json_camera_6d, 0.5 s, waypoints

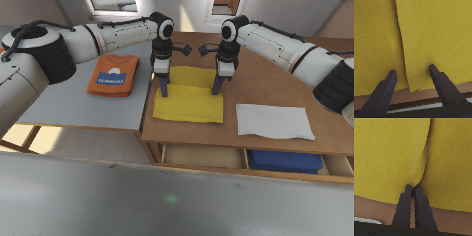R 166 -118 656, 0 54 84, 8 -84 54, 8. L -49 -132 665, 0 53 85, -8 84 -53, 67. Base. Head 6 60. Camera 672, 0 -50 -87
{"right": {"position": [0.166, -0.118, 0.656], "rotation": [-0.997, -0.071, 0.041, 0.082, -0.840, 0.536], "gripper": 0.008}, "left": {"position": [-0.049, -0.132, 0.665], "rotation": [0.997, 0.071, -0.039, -0.081, 0.845, -0.529], "gripper": 0.067}, "base": [0.000, 0.000, 0.000], "head": [0.098, 1.050]}

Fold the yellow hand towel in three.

{"right": {"position": [0.167, -0.114, 0.659], "rotation": [-0.997, -0.070, 0.043, 0.083, -0.838, 0.539], "gripper": 0.006}, "left": {"position": [-0.049, -0.130, 0.669], "rotation": [0.997, 0.072, -0.036, -0.080, 0.842, -0.533], "gripper": 0.061}, "base": [0.000, 0.000, 0.000], "head": [0.097, 1.050]}
